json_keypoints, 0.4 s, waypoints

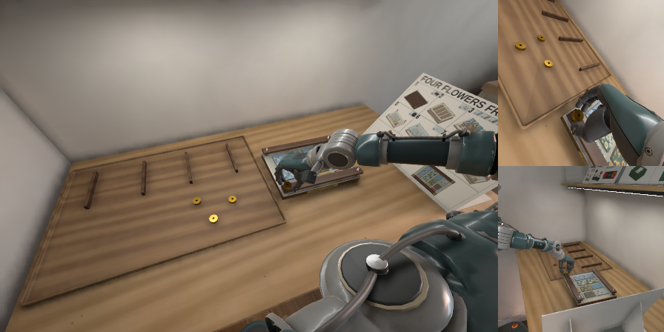R 346 -393 68, -1 1 -100, 99 16 -1, 32, tips 15 24 124, 24 70 126, 6 70 125, -10 41 66, -21 40 59. Base. Head -38 46. Camera 114 -55 559, 55 -42 -72, -61 -79 0
{"arm": {"points": [348.2, -393.6, 188.1, 321.0, -396.7, 68.4, 371.9, -388.4, 67.8], "thumb": [15.5, 23.6, 124.3], "index": [24.0, 70.2, 125.6], "middle": [6.4, 70.0, 125.2], "ring": [-9.8, 40.5, 65.7], "little": [-21.0, 39.6, 59.0]}, "base": [0.0, 0.0, 0.000], "head": [-0.662, 0.804]}

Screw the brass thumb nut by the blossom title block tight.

{"arm": {"points": [348.4, -392.6, 187.7, 326.5, -407.4, 67.9, 368.1, -376.9, 67.6], "thumb": [15.5, 23.3, 124.3], "middle": [6.4, 70.1, 125.2], "ring": [-9.8, 40.5, 65.5], "little": [-20.8, 39.6, 59.1]}, "base": [0.1, 0.0, 0.000]}
